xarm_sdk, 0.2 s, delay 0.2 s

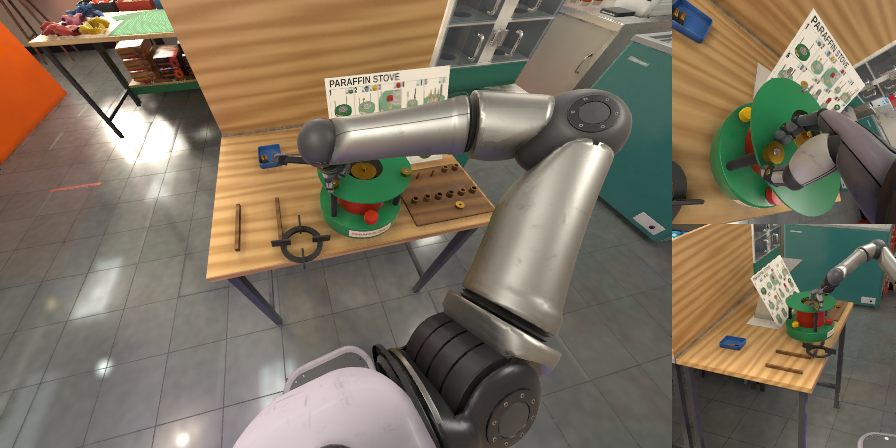R 483 -173 176, 1 0 -100, 75 -66 0, 36, tips 12 14 104, 20 62 105, 8 63 105, -9 35 49. Base. Head -22 55. Camera 118 -29 563, 53 -21 -82, -38 -93 0
arm.set_servo_cartesian([483.3, -172.8, 176.2, 179.8, -0.2, 48.5])
arm.set_gripper_position(380)
arm.move_thumb(11.8, 14.1, 104.0)
arm.move_index(20.5, 62.2, 105.2)
arm.move_middle(7.8, 63.2, 104.9)
arm.move_ring(-9.0, 35.2, 49.5)
base.move(0.0, 0.0, 0.0)
head.move(-22.1, 55.1)

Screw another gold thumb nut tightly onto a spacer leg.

arm.set_servo_cartesian([482.7, -173.3, 175.5, 179.8, -0.2, 48.5])
arm.set_gripper_position(392)
arm.move_thumb(12.4, 14.2, 104.3)
arm.move_index(20.4, 63.1, 105.2)
arm.move_middle(5.7, 64.4, 105.0)
arm.move_ring(-8.8, 33.8, 55.4)
base.move(-0.2, 0.0, 0.0)
head.move(-22.0, 55.1)
